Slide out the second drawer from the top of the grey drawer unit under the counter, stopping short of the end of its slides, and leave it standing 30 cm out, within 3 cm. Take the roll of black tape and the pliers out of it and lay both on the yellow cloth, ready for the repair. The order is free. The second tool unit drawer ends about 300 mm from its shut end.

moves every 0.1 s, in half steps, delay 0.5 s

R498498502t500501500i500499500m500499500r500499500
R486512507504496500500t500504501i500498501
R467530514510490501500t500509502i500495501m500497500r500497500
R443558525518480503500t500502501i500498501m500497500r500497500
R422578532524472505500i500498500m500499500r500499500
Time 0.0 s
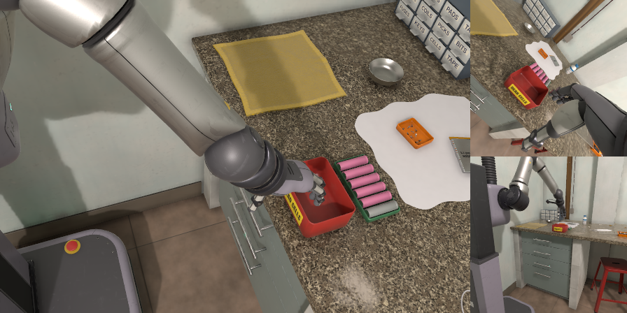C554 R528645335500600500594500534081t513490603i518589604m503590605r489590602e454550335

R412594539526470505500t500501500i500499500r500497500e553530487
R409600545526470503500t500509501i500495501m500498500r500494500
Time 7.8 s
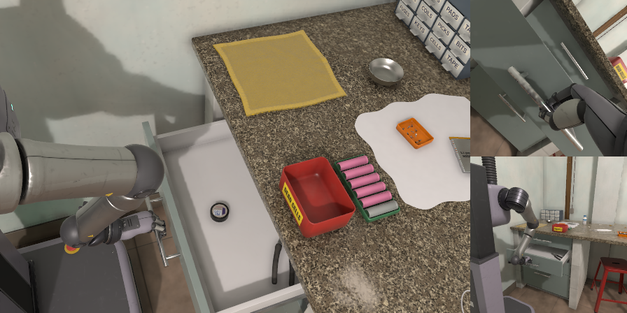C554 R465744368540590515585457531000t513536602i518545605m503543604r489548602e468652350

R478490495
hold
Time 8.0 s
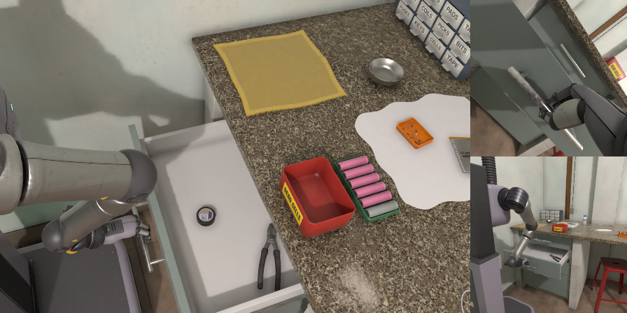C554 R458744366539591514585458531000t513536602i518545605m503543604r490548602e465655350

hold
hold
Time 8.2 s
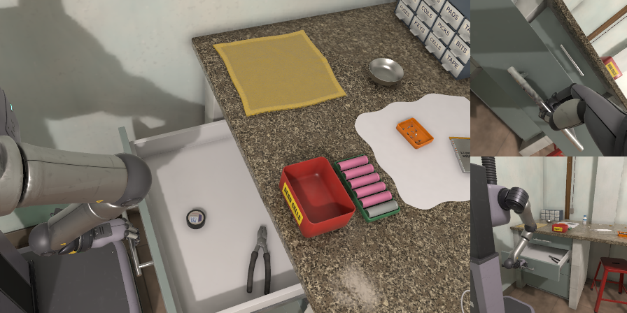C554 R451744363539591515585459531000t513536602i518545605m503543604r490547602e463658350

hold
Rt502517492i499489496m500496498r500498499
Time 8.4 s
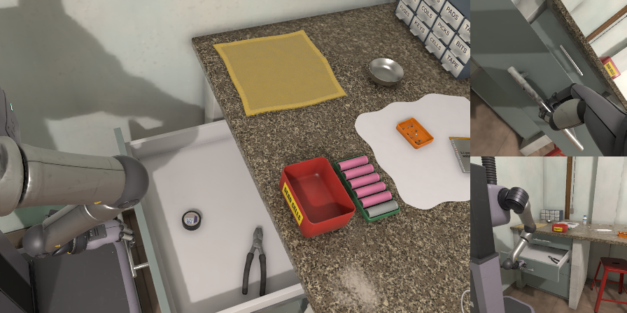C554 R449744363539591515585459531000t513536602i518545605m503543604r490547602e462659349

Rt500499500i500499500m500499500r500499500
Rt500499500i500501500m500501500r500501500
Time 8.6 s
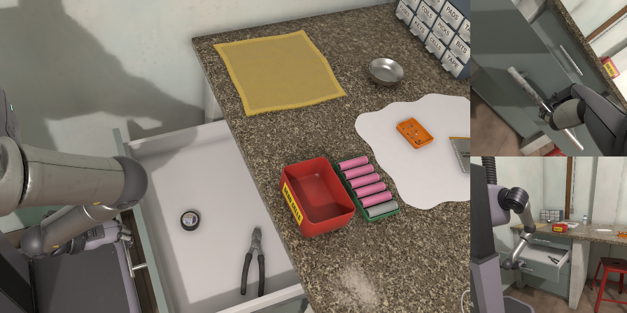C554 R449744362539591515585459531000t513536602i518545605m503543604r490547602e461659349

R496492500498502502500t500499499i500502499m500502499r500503500
Rt500499499i500503499m500503499r500504499
Rt500493500i500508499m500509499r500505499
Rt500491501i500509500m501510499r500507500
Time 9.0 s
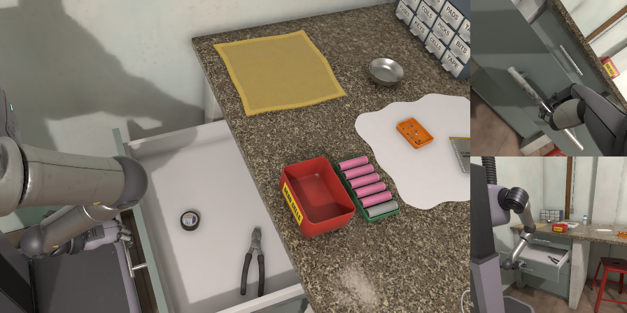C554 R448744362539591515585459531000t513535602i517546606m503544605r489548602e461659349

Rt500491501m501510499r500505500
Rt500496501i500502500m500504500r500502500
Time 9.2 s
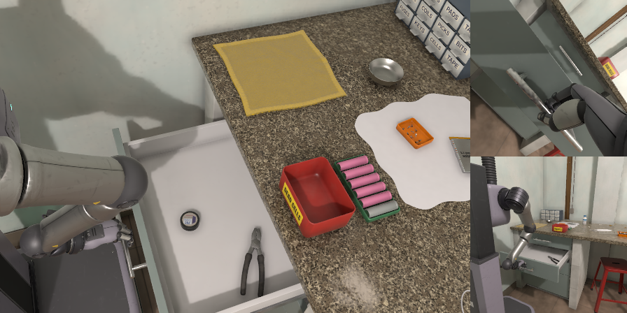C554 R448743363539591515585458531002t513532603i518548606m503545606r489549603e461659349

R500500500m500500501
R494486498t500496501i500503500m500502501r500504500
